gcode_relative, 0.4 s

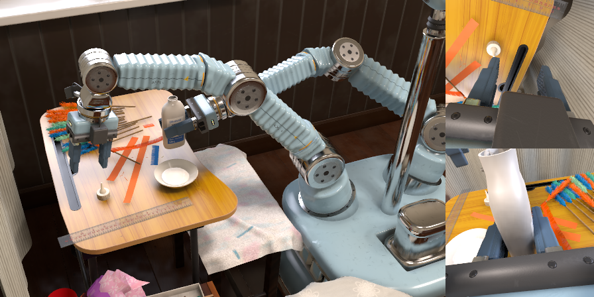R 213 562 89, 0 98 -21, 100 1 4, 34. L 81 780 135, 1 21 -98, -16 97 20, 55. Camera -909 877 894, 74 -31 -60, -38 -93 1

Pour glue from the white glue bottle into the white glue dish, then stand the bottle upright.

T1 G91 G1 X0.5 Y-1.3 Z-19.2 A0.0 B1.4 C-0.4 S30.2
T2 G91 G1 X0.1 Y0.0 Z0.0
